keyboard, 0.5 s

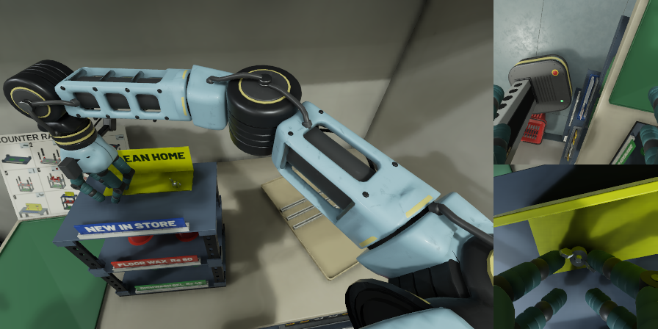R -281 372 305, 0 100 0, 99 0 -11, 17, tips 18 -16 131, 19 17 132, -19 16 131, -19 -16 131. L -487 456 -57, 8 100 3, -38 0 93, 112, tips 19 66 131, 19 -66 131, -19 -66 131, -19 66 131. Base. Head -32 44. Camera 1577, 0 70 72, 100 0 0

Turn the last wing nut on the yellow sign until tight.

R> a11 r2 w15 i9 e59 j7 x3 index 0 -2 -1
